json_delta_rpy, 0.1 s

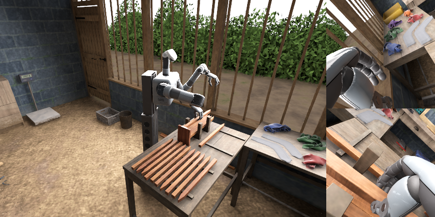R 371 6 951, 1 -1 -100, 92 -40 1, 19, tips 17 30 123, 25 65 124, 6 65 124, -14 65 121. L 479 378 1169, 19 -4 -98, -96 18 -19, 32, tips 17 -23 123, 26 -71 125, 6 -71 124, -15 -72 121. Base. Camera 460 -1590 1815, -24 87 -44, 96 27 0

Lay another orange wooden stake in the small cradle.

{"right": {"position": {"x": -0.6, "y": 0.6, "z": -4.2}, "grip": 0.05}, "left": {"grip": 0.34}}
